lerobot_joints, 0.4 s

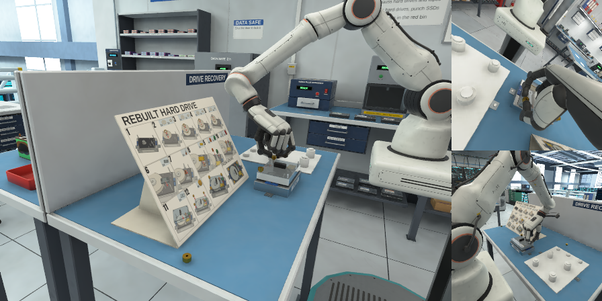R joints -19 40 89 -20 106 163, 488 184 54, -3 0 -100, -100 5 3, 0, tips 23 51 154, 37 79 156, 9 64 89, -14 60 79, -31 59 72. Torso joints 590. Base. Camera 219 1053 369, 44 -84 -31, -88 -48 4
{"j1.pos": -19.1, "j2.pos": 40.4, "j3.pos": 88.6, "j4.pos": -20.2, "j5.pos": 106.4, "j6.pos": 162.9, "grip.pos": 0, "thumb_x.pos": 23.3, "thumb_y.pos": 51.0, "thumb_z.pos": 153.8, "index_x.pos": 37.0, "index_y.pos": 79.2, "index_z.pos": 156.1, "middle_x.pos": 9.4, "middle_y.pos": 64.1, "middle_z.pos": 89.0, "ring_x.pos": -14.1, "ring_y.pos": 60.5, "ring_z.pos": 79.5, "little_x.pos": -30.9, "little_y.pos": 59.3, "little_z.pos": 72.4, "t1.pos": 590.2, "forward.pos": 0.0, "left.pos": 0.0, "turn_left.pos": 0.0}

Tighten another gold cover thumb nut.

{"j1.pos": -19.0, "j2.pos": 40.4, "j3.pos": 88.7, "j4.pos": -20.3, "j5.pos": 106.2, "j6.pos": 162.6, "grip.pos": 0, "thumb_x.pos": 31.1, "thumb_y.pos": 69.4, "thumb_z.pos": 144.3, "index_x.pos": 29.8, "index_y.pos": 61.7, "index_z.pos": 144.6, "middle_x.pos": 9.4, "middle_y.pos": 63.6, "middle_z.pos": 89.6, "ring_x.pos": -14.5, "ring_y.pos": 60.5, "ring_z.pos": 79.6, "little_x.pos": -30.2, "little_y.pos": 58.9, "little_z.pos": 72.8, "t1.pos": 590.1, "forward.pos": 0.1, "left.pos": 0.0, "turn_left.pos": 0.0}
